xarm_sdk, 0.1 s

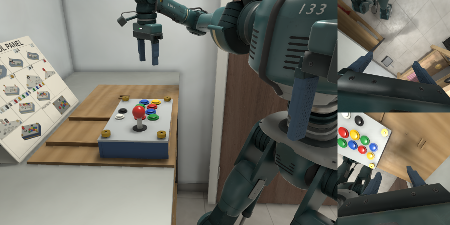R 249 -436 190, 0 0 -100, 20 -98 0, 70. L 335 289 256, 0 0 -100, 0 100 0, 110. Base. Camera 585 398 401, -40 -81 -42, -89 45 -1
right.set_servo_cartesian([248.7, -436.0, 190.5, -179.8, 0.2, 11.5])
right.set_gripper_position(538)
left.set_servo_cartesian([334.9, 289.4, 256.0, -180.0, 0.0, 180.0])
left.set_gripper_position(850)
base.move(0.0, 0.0, 0.0)

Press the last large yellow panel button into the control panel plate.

right.set_servo_cartesian([248.0, -437.2, 190.2, -180.0, 0.3, 11.5])
left.set_servo_cartesian([334.9, 289.5, 255.7, -180.0, 0.0, 180.0])
base.move(-0.1, -0.1, 0.0)
